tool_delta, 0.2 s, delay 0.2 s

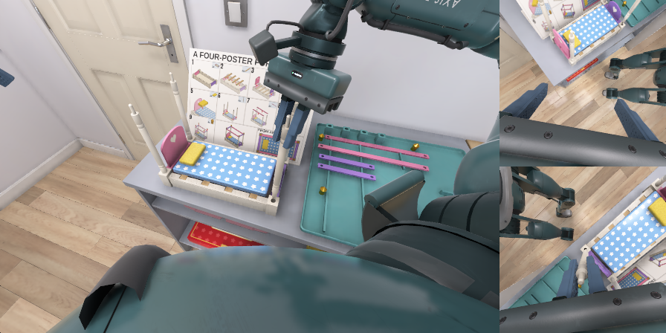R 61 229 264, -19 97 -17, -68 0 74, 15. L -366 142 250, 41 90 17, 39 0 -92, 110. Base. Head -27 49. Camera 495, 0 76 65, 100 0 0

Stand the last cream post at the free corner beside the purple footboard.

R499499506500501500485 E501500
